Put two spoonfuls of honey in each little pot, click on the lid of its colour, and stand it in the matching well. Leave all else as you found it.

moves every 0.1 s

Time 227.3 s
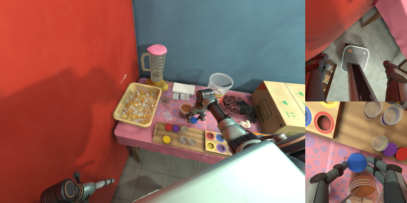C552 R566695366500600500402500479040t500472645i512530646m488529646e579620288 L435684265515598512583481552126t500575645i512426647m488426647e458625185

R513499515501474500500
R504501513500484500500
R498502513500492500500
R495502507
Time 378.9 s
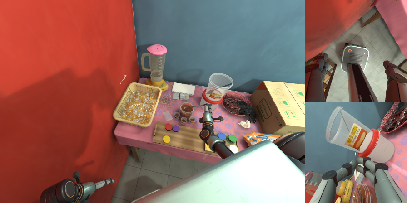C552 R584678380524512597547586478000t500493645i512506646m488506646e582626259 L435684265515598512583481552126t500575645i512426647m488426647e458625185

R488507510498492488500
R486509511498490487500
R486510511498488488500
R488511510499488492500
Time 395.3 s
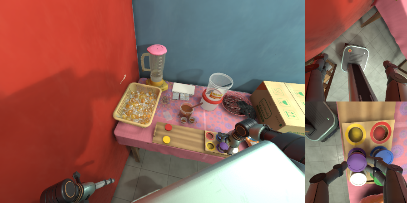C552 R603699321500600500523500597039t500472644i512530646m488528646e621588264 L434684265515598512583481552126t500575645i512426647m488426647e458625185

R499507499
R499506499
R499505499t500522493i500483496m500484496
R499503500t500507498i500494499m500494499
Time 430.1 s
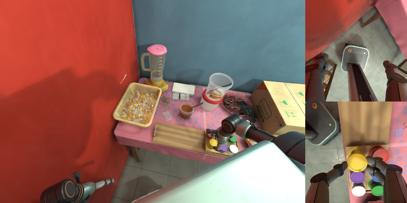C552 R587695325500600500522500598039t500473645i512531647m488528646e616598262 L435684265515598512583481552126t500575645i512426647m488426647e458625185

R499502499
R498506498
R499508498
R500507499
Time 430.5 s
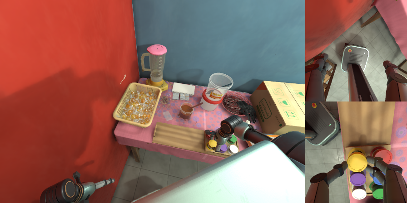C552 R587698324500600500522500598039t500473645i512531647m488528646e614600261 L435684265515598512583481552126t500575645i512426647m488426647e458625185

R499507499
R499507499
R499507499
R500505500t500522492i500481495m500484495
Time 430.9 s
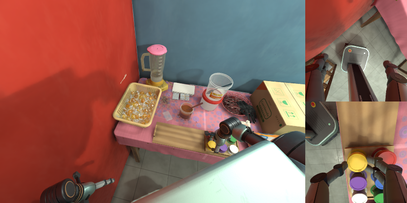C552 R587701324500600500522500598039t500473645i512531647m488528646e612604260 L435684265515598512583481552126t500575645i512426647m488426647e458625185

R500503499t500508498i500493499m500494499
Rt500499500i500501500m500501500
R499501499t500498500i500502500m500502500
Rt500497500i500503500m500503500
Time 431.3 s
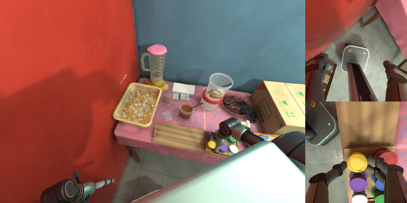C552 R587702324500600500522500598045t500471645i512534647m488531646e611605260 L435684265515598512583481552126t500575645i512426647m488426647e458625185

Rt500496500i500504500m500503500
R500499500m500503500
Rm500501500
hold
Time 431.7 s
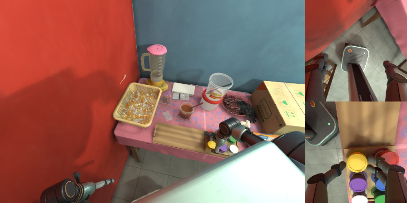C552 R587702324500600500522500598050t500467645i512536647m488533646e611605259 L435684265515598512583481552126t500575645i512426647m488426647e458625185

hold
hold
R500494500
R499487499i500502500
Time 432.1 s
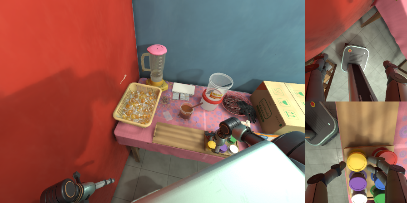C552 R587701325500600500522500598051t500467645i512537647m488533646e611604260 L435684265515598512583481552126t500575645i512426647m488426647e458625185

R494478498502501500500t500498500i500499500m500501500
R487472496504501499500t500494500i500501500m500505500
R477469493507500499500t500486501i500510500m500513501
R469469491509500498500t500486501i500511500m500514501
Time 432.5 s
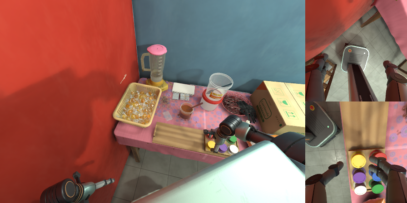C552 R580689323502600508522492597066t500458646i512542647m488541647e618595261 L434684265515598512583481552126t500575645i512426647m488426647e458625185

R465469490510500498500t500490500m500510500
R466470491510500498500
R469472492509500498500
R474477493507500498500
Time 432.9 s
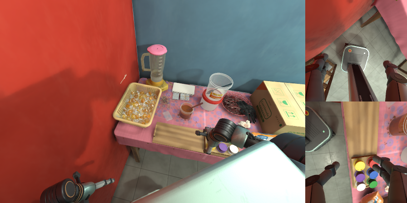C552 R567678320505598521522478595079t500451645i512547647m488548647e619594256 L435684265515598512583481552126t500575645i512426647m488426647e458625185

R481483495505500499500
R488489497504500499500
R494495498
hold
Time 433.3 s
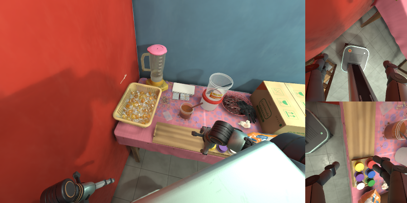C552 R563674319506597525522474594079t500451645i512547647m488548647e616598251 L435684265515598512583481552126t500575645i512426647m488426647e458625185

hold
R500499500
hold
hold
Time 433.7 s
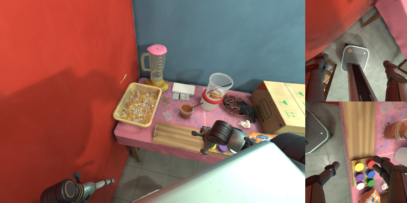C552 R563674319506597525522474594079t500451645i512547647m488548647e616598251 L435684265515598512583481552126t500575645i512426647m488426647e458625185

hold
hold
R499500499
hold
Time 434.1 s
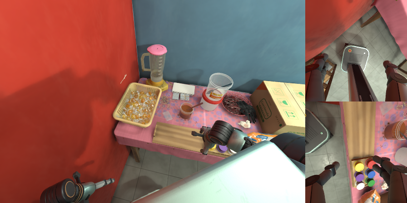C552 R563674319506597525522474594079t500451645i512547647m488548647e615599251 L435684265515598512583481552126t500575645i512426647m488426647e458625185

R499500499
hold
hold
hold
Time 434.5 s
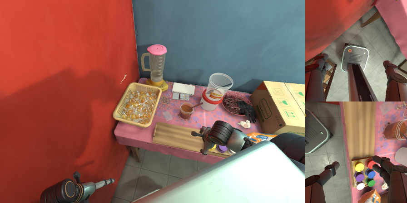C552 R563674319506597525522474594079t500451645i512547647m488548647e615599251 L435684265515598512583481552126t500575645i512426647m488426647e458625185

hold
hold
hold
hold
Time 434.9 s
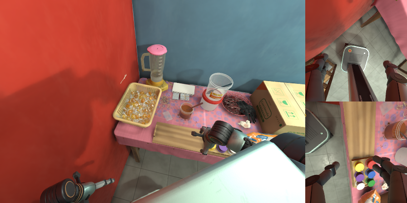C552 R563674319506597525522474594079t500451645i512547647m488548647e615599251 L435684265515598512583481552126t500575645i512426647m488426647e458625185

hold
hold
hold
hold
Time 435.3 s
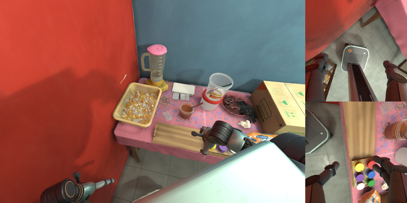C552 R563674319506597525522474594079t500451645i512547647m488548647e615599251 L435684265515598512583481552126t500575645i512426647m488426647e458625185

hold
hold
hold
hold
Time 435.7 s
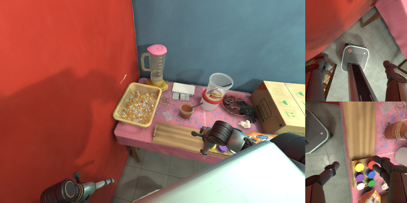C552 R563674319506597525522474594079t500451645i512547647m488548647e615599251 L435684265515598512583481552126t500575645i512426647m488426647e458625185

done
